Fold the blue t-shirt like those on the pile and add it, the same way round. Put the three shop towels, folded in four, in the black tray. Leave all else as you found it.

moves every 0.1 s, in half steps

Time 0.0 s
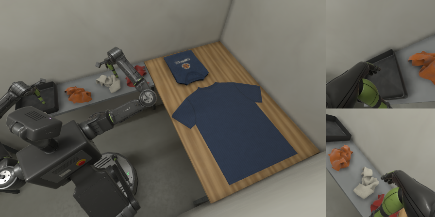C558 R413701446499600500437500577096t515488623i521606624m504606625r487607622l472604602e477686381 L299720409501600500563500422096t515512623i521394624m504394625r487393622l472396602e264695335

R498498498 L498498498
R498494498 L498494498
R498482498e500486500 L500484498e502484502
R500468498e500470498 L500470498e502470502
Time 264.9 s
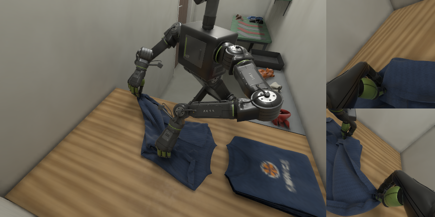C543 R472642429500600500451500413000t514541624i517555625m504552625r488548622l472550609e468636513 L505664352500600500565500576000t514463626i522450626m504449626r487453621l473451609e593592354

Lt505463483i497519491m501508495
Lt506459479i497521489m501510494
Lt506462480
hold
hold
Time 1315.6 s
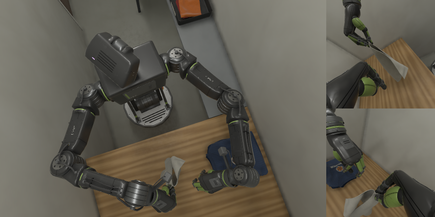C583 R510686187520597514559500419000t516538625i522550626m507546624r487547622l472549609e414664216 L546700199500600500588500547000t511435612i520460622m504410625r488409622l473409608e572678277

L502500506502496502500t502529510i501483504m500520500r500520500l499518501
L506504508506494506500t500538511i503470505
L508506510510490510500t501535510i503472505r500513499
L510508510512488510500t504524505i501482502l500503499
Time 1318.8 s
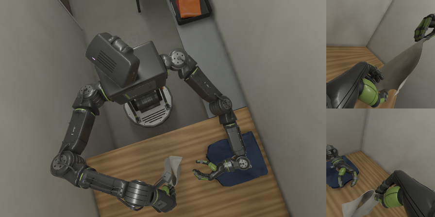C583 R510686187520597514559500419000t516538625i522550626m507546624r487547622l472549609e414664216 L544731200411531533535499594032t515476624i521430625m504429625r487429621l472427609e575716278

L470510508502496506500e506528514
L466510514502498502500
L470506516
L476504514
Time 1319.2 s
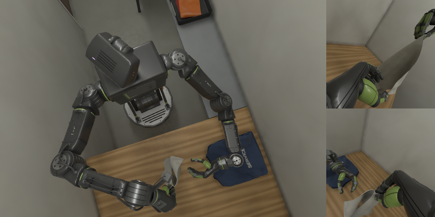C583 R510686187520597514559500419000t516538625i522550626m507546624r487547622l472549609e414664216 L538734202410529533534498594032t515476624i521430625m504429625r487429621l472427609e577721283

L486502508
hold
hold
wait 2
L496496504
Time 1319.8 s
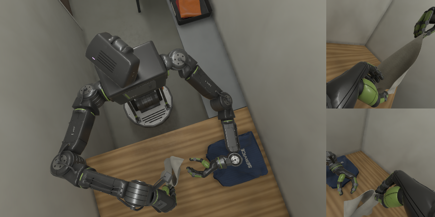C583 R510686187520597514559500419000t516538625i522550626m507546624r487547622l472549609e414664216 L537734202410529532533498594032t515476624i521430625m504429625r487429621l472427609e578722284

hold
R498498502
L498498502
hold
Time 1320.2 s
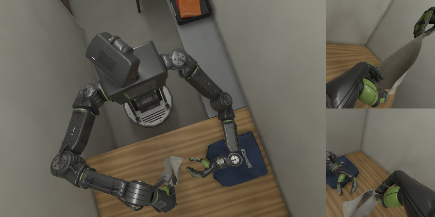C583 R510686187520597514559500419000t516538625i522550626m507546624r487547622l472549609e414664216 L537734202410529532533498594032t515476624i521430625m504429625r487429621l472427609e578722284

hold
hold
hold
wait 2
L496498504t500503500i500497500m500497500r500497500l500497500
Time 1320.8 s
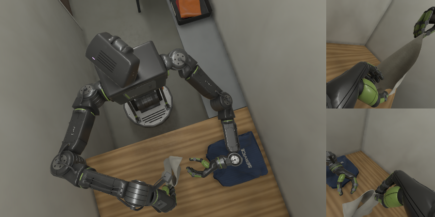C583 R510686187520597514559500419000t516538625i522550626m507546624r487547622l472549609e414664216 L537734202410529532533498594032t515476624i521430625m504429625r487429621l472427609e578722284

L492498508500496500500
L490500512500494498500m500498500
L490500514498492498500
L486500514498492498500
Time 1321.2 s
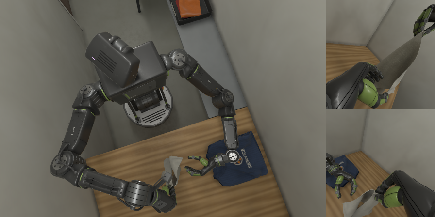C583 R510686187520597514559500419000t516538625i522550626m507546624r487547622l472549609e414664216 L535734204409531528529499596038t515479624i521427625m504427625r487426621l472424609e580723288

L486502514500492498500
L484502512500490498500
L484502512498490498500
L484502510
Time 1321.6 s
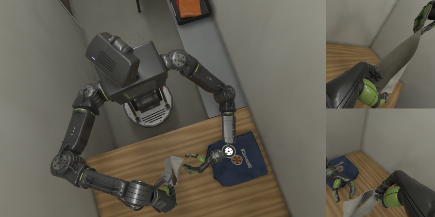C583 R510686187520597514559500419000t516538625i522550626m507546624r487547622l472549609e414664216 L532735206408532522523499597038t515479624i521427625m504427625r487426621l472424609e584725294

L482502510500498498500
L482504508
L482504508
L482504506
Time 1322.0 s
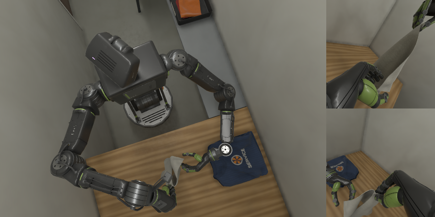C583 R510686187520597514559500419000t516538625i522550626m507546624r487547622l472549609e414664216 L529736207408533522522498597038t515479624i521427625m504427625r487426621l472424609e584726296

L482504506
L482504504
L484502502
L486500502
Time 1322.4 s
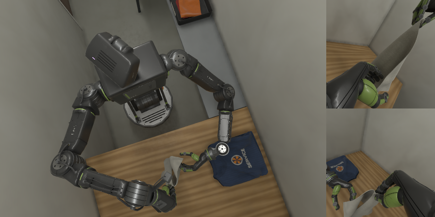C583 R510686187520597514559500419000t516538625i522550626m507546624r487547622l472549609e414664216 L526737208408533522522498597038t515479624i521427625m504427625r487426621l472424609e584727296

L488500504
hold
hold
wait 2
Lt500495500i500504500m500505500r500505500l500506500
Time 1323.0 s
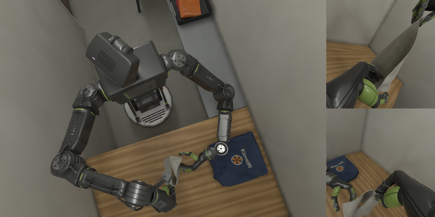C583 R510686187520597514559500419000t516538625i522550626m507546624r487547622l472549609e414664216 L524738208408533522522498597037t515479624i521427625m504427625r487426621l472425609e584727296

L498498502
Lm500505500r500505500l500506500
Lt500496500i500503500m500505500r500505500l500505500
Li500503500m500505500r500505500l500505500
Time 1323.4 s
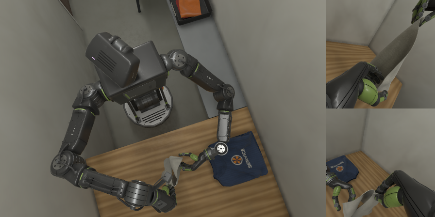C583 R510686187520597514559500419000t516538625i522550626m507546624r487547622l472549609e414664216 L524738208408533522522498597027t515474624i521431625m504433625r487432621l472432609e584727296

Lt500497500i500503500m500505500r500505500l500505500
Lt500497500i500503500m500505500r500505500l500505500
Lt500496500i500503500m500505500r500505500l500505500
Lt500496500i500503500m500505500r500505500l500505500
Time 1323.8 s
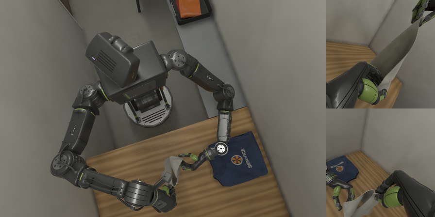C583 R510686187520597514559500419000t516538625i522550626m507546624r487547622l472549609e414664216 L524738208408533522522498597016t515469624i521436625m504441625r487440621l472439609e584727296

Lt500496500i500503500m500505500r500505500l500504500
L498498502t500496500i500503500m500505500r500505500l500505500
Lt500496500i500503500m500505500r500505500l500505500
Lt500496500i500504500m500505500r500505500l500504500
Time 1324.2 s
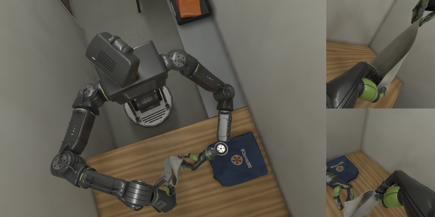C583 R510686187520597514559500419000t516538625i522550626m507546624r487547622l472549609e414664216 L524738208408533522522498597007t515465624i521439625m504446625r487446622l472445609e584727296

Lt500496500i500504500
Lt500496500i500504500
Lt500496500i500504500m500505500r500505500l500504500
Lt500496500i500504500
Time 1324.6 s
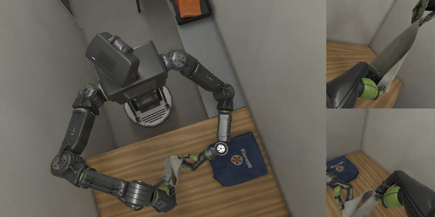C583 R510686187520597514559500419000t516538625i522550626m507546624r487547622l472549609e414664216 L524738208408533522522498597000t515461625i521445625m504451626r487451622l472449609e584727296

Lt500495500i500504500
Lt500494500i500505500
Lt500493499i499505499l500501500
Lt499497499i499507499
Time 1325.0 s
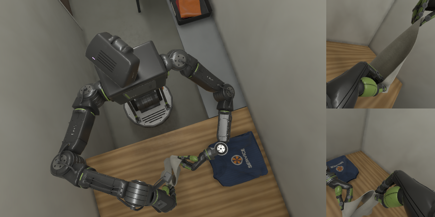C583 R510686187520597514559500419000t516538625i522550626m507546624r487547622l472549609e414664216 L524738208408533522522498597000t516460626i521446626m504451627r487453622l472451609e584727296

Lt500490496m500504497
Lt502476490i499513495m501508496
Lt504464482i498518491m501510494
L498498502t504461480i497520490m501511494
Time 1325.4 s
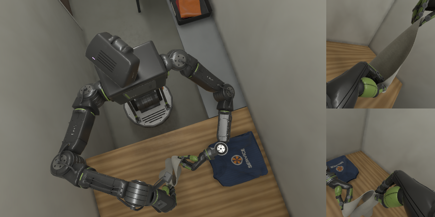C583 R510686187520597514559500419000t516538625i522550626m507546624r487547622l472549609e414664216 L524738208408533522522498597000t516458625i522447626m503454625r487453622l472451609e584727296

Lt504462480
L496498502
hold
L496500502
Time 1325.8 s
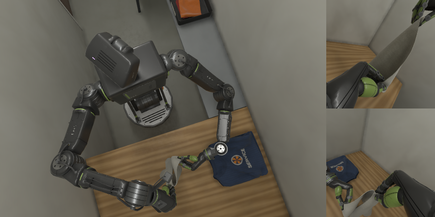C583 R510686187520597514559500419000t516538625i522550626m507546624r487547622l472549609e414664216 L524738208408533522522498597000t517458625i524447626m506453626r487453622l472451609e584727296

hold
L498498502
hold
hold
